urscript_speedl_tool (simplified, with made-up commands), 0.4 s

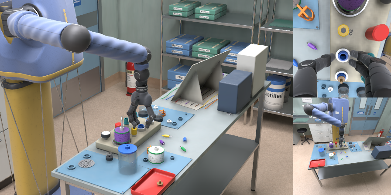R -27 1015 2123, 0 100 0, -87 0 50, 41, tips 0 -32 177, 15 32 178, -15 31 178. Base. Camera 1052, 0 38 92, 100 0 0

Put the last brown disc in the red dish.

speedl(in_tool([0.001, 0.001, -0.029, 0.00, 0.00, 0.00]), a=5)
rq_move(184)
set_thumb([0.000, 0.000, 0.000])
set_index([0.000, -0.007, 0.000])
set_middle([0.000, -0.007, 0.000])
set_base([0.000, 0.000, 0.000])
